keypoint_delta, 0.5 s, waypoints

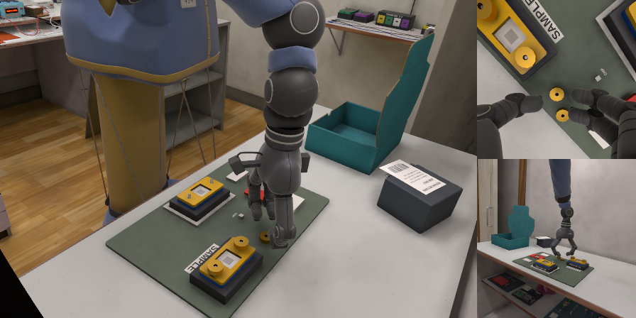R 91 459 527, -1 100 0, -21 0 98, 36, tips 0 -30 158, 15 29 159, -15 28 159. Base. Camera 498, 4 52 86, 100 -8 0

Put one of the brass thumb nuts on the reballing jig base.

R499506500501500504501500494t500502500i500500500m500500499 B500500500
